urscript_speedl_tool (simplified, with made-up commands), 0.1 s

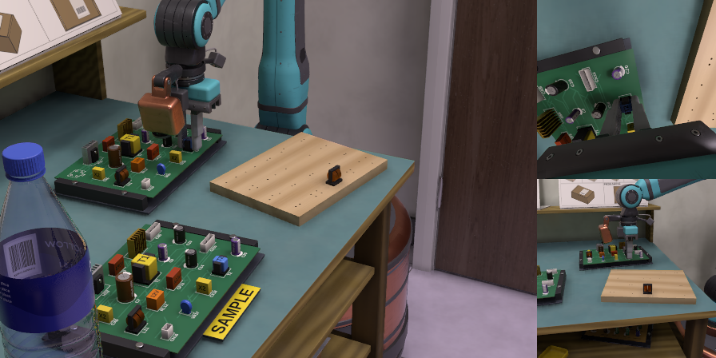R -155 696 1475, -1 100 0, 92 1 -40, 18. Camera 1582, -1 46 89, 100 2 0

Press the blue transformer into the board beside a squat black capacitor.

speedl(in_tool([0.001, 0.002, -0.021, 0.00, 0.00, 0.00]), a=5)
rq_move(255)
